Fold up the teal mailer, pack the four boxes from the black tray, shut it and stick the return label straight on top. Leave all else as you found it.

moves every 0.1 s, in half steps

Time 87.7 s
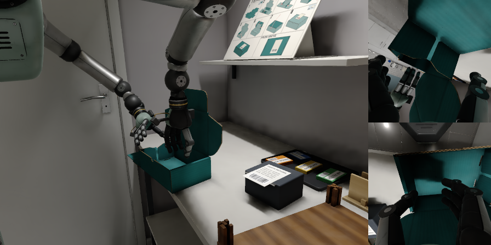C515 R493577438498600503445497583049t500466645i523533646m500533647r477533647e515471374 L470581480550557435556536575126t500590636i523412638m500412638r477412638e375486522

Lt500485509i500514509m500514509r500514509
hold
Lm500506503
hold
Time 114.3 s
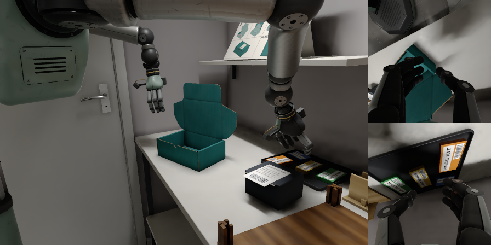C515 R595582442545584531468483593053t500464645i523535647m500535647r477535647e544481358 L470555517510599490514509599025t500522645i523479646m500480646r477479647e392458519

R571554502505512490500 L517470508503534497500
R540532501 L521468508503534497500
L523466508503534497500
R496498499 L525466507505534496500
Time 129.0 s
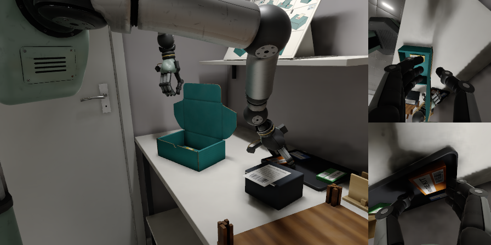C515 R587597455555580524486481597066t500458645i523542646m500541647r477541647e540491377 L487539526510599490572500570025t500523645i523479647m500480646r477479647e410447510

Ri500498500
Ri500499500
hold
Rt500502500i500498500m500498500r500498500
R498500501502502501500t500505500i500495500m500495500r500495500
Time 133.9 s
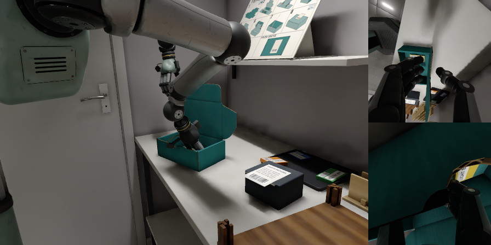C515 R510596481537584541452480585040t500470645i523528646m500528646r477528646e528495403 L487539526510599490572500570025t500523645i523479647m500480646r477479647e410447510

hold
R499502498
hold
hold
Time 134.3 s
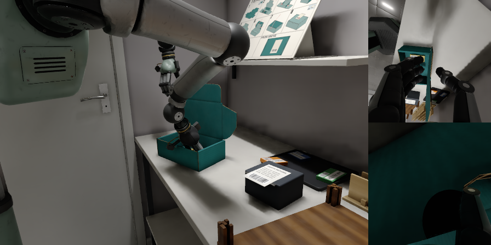C515 R510597481537583541452480585039t500471645i523528646m500528646r477528646e527495403 L487539526510599490572500570025t500523645i523479647m500480646r477479647e410447510

R498464499t500496500i500503500m500503500r500504500
R493424498t500491500i500507500m500507500r500507500
R494404500t500489500i500510500m500510500r500510500e513452500
R498410492t500489500i500511500m500511500r500510500e512452499
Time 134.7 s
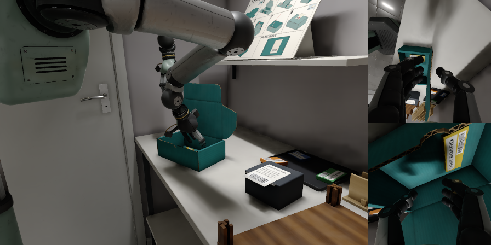C515 R509582481537583542452479585054t500463645i523535646m500535646r477535646e530489402 L487539526510599490572500570025t500523645i523479647m500480646r477479647e410447510

R520440463500502500500t500493500e528466467
R546472428499504502500e541478432
R562488411499506502500e544480414
R565492410498506501500
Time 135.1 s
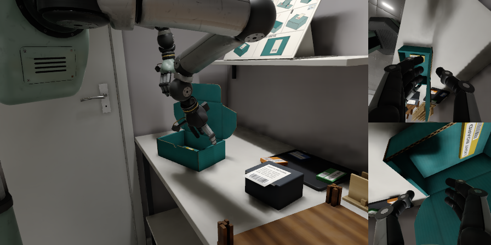C515 R519576466537584540455479587065t500458645i523541646m500541646r477540646e537483389 L487539526510599490572500570025t500523645i523479647m500480646r477479647e410447510

R565494416498508501500
R567498422497508503500
R574502426497510503500e519486409
R580504437497512503500
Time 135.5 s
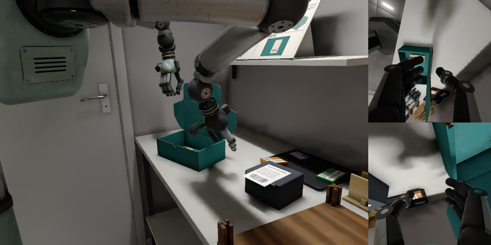C515 R535576449538586535461480590065t500458645i523541646m500541646r477540646e543480368 L487539526510599490572500570025t500523645i523479647m500480646r477479647e410447510

R591502455497514503500
R595500474497514503500
R596496501497514503500
R598496521497514503500
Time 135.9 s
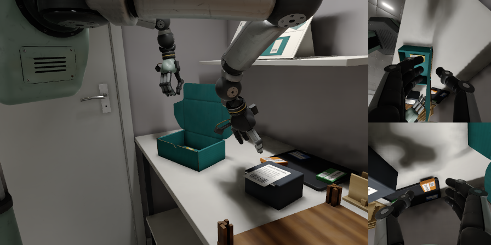C515 R554576444539587530470481594065t500458645i523541646m500541646r477540646e544479358 L487539526510599490572500570025t500523645i523479647m500480646r477479647e410447510

R594510531497514503500e497504540
R589532528497514503500e493510556
R574554524496512501500
R559566518496512501500
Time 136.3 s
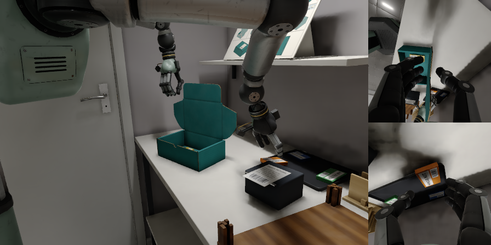C515 R574583450539589523480484597065t500458645i523541646m500541646r477540646e543481368 L487539526510599490572500570025t500523645i523479647m500480646r477479647e410447510

R532544509
R509514504
hold
hold
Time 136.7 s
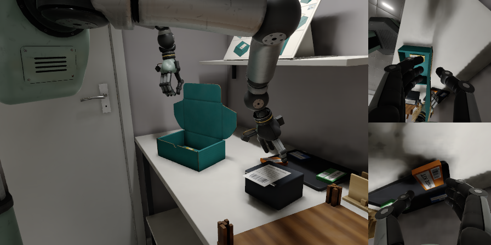C515 R578589452540589521483484597065t500458645i523541646m500541646r477540646e542485372 L487539526510599490572500570025t500523645i523479647m500480646r477479647e410447510

hold
hold
R497512503
R495524504
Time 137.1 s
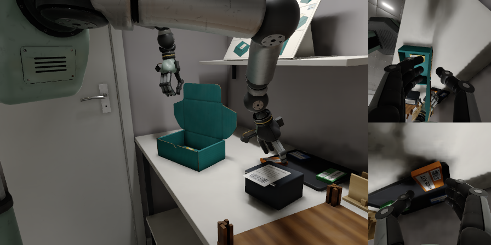C515 R578592452540589521483484597065t500458645i523541646m500541646r477540646e542486373 L487539526510599490572500570025t500523645i523479647m500480646r477479647e410447510

R494522502
R498516499
R499512496
R498512494
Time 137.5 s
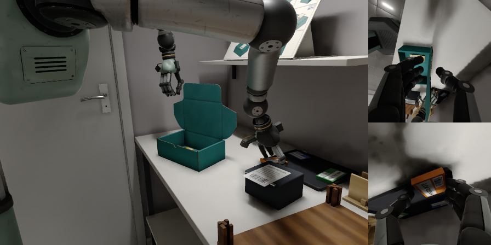C515 R578596452540589521483484597065t500458645i523541646m500541646r477540646e541488374 L487539526510599490572500570025t500523645i523479647m500480646r477479647e410447510

hold
R499500498
hold
hold
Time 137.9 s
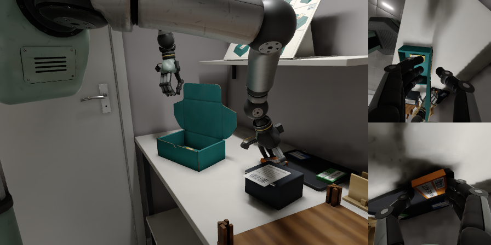C515 R578596452540589521483484597065t500458645i523541646m500541646r477540646e541489374 L487539526510599490572500570025t500523645i523479647m500480646r477479647e410447510

R499498502502502499500t500502500i500498500m500498500r500498500
R499498504502504501500t500506500i500495500m500495500r500495500
R500498506502506501500t500509500i500491500m500491500r500491500
R502498506t500511500i500489500m500489500r500489500
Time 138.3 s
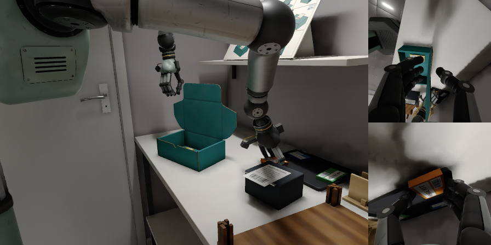C515 R579596453540589521487483598054t500463645i523536646m500535646r477535646e541490374 L487539526510599490572500570025t500523645i523479647m500480646r477479647e410447510

R501498504502504499500t500503500i500499500m500499500r500499500
R501498502t500508499i500497500m500497500r500497500
Rt500517496i500494499m500493499r500494499
Rt500523493i500489498m500489498r500490498
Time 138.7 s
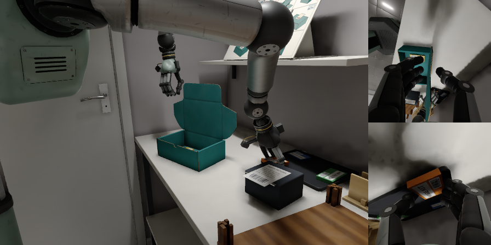C515 R579597454540589521488482598047t500469644i523534646m500534647r477529646e541490375 L487539526510599490572500570025t500523645i523479647m500480646r477479647e410447510

Rt500520494i500489498m500488498
Rt500521493i500483497m500482496r500491498
Rt500518495i500483497r500495499
Rt500517495m500482496r500497500
